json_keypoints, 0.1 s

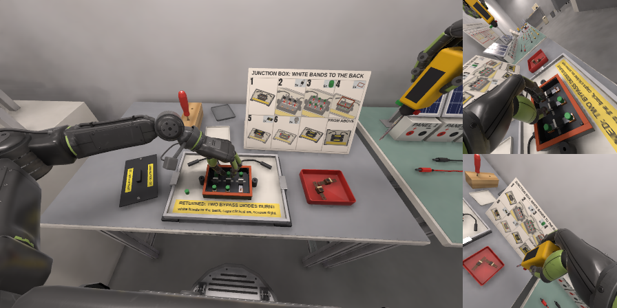R 455 -379 330, 0 0 -100, 94 34 0, 36, tips 16 21 124, 21 72 126, 4 72 125, -13 67 121, -28 67 109. L 402 35 51, 1 -19 -98, -2 98 -19, 14, tips 15 -32 124, 24 -62 126, 6 -62 125, -10 -40 65, -21 -39 59. Base. Head 4 48. Camera 102 2 479, 66 4 -75, 7 -100 0
{"right": {"points": [455.4, -379.5, 450.4, 428.6, -388.7, 330.5, 481.2, -369.7, 330.3], "thumb": [16.4, 20.7, 124.3], "index": [21.3, 71.6, 125.8], "middle": [3.7, 71.7, 125.0], "ring": [-12.6, 66.9, 121.4], "little": [-27.7, 67.3, 109.4]}, "left": {"points": [400.4, 58.1, 169.1, 401.7, 52.2, 48.1, 402.5, 18.4, 54.6], "thumb": [14.9, -32.4, 124.0], "index": [23.9, -61.7, 125.6], "middle": [6.4, -61.8, 125.1], "ring": [-9.6, -39.9, 64.8], "little": [-21.0, -38.7, 59.1]}, "base": [0.0, 0.0, 0.000], "head": [0.065, 0.844]}

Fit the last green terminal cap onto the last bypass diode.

{"right": {"points": [454.7, -378.1, 452.0, 435.0, -385.0, 332.1, 473.5, -371.1, 332.0], "thumb": [17.6, 54.9, 113.2], "index": [20.8, 52.0, 120.2], "middle": [4.1, 59.8, 120.4], "ring": [-12.0, 63.2, 120.4], "little": [-27.6, 67.2, 109.4]}, "left": {"points": [377.8, 114.1, 168.3, 378.9, 108.5, 47.2, 379.4, 74.2, 53.8], "thumb": [14.9, -31.7, 124.8], "index": [23.9, -61.3, 125.2], "middle": [6.4, -61.6, 125.0], "ring": [-9.6, -39.9, 65.6], "little": [-20.7, -38.8, 59.4]}, "base": [0.1, 0.2, 0.000], "head": [0.068, 0.843]}
